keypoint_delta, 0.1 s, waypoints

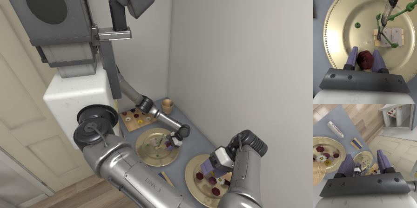R 206 566 265, -57 82 -11, -81 -58 -8, 60. L 83 935 614, -62 76 -18, -29 0 96, 37. Base. Camera 975, 0 66 75, 100 0 0

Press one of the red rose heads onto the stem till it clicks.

R501500500498500499498500501 L501500498503500495500499504 B501500500
